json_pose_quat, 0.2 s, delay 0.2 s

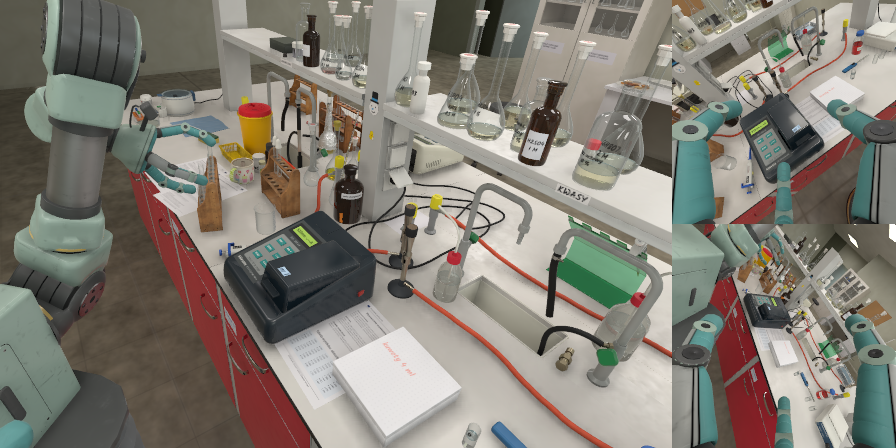R 316 -105 1424, -1 95 -30, 98 7 18, 142, tips 0 -82 147, 71 41 147, -71 41 147. L 146 491 1358, 80 36 -48, 48 -86 16, 106, tips 0 62 147, 52 -30 147, -52 -30 147. Camera 526 -158 1723, -13 82 -56, 98 19 5
{"right": {"position": [0.316, -0.105, 1.424], "rotation": [0.379, -0.509, -0.625, -0.454], "gripper": 0.142, "thumb": [0.000, -0.082, 0.147], "index": [0.071, 0.041, 0.147], "middle": [-0.071, 0.041, 0.147]}, "left": {"position": [0.146, 0.491, 1.358], "rotation": [0.061, -0.820, -0.257, -0.509], "gripper": 0.106, "thumb": [0.000, 0.062, 0.147], "index": [0.052, -0.030, 0.147], "middle": [-0.052, -0.030, 0.147]}}

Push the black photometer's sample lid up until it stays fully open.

{"right": {"position": [0.317, -0.104, 1.424], "rotation": [0.379, -0.510, -0.625, -0.454]}, "left": {"position": [0.176, 0.515, 1.253], "rotation": [-0.073, -0.848, -0.161, -0.499], "gripper": 0.100, "thumb": [0.000, 0.059, 0.147], "index": [0.050, -0.029, 0.146], "middle": [-0.050, -0.029, 0.146]}}
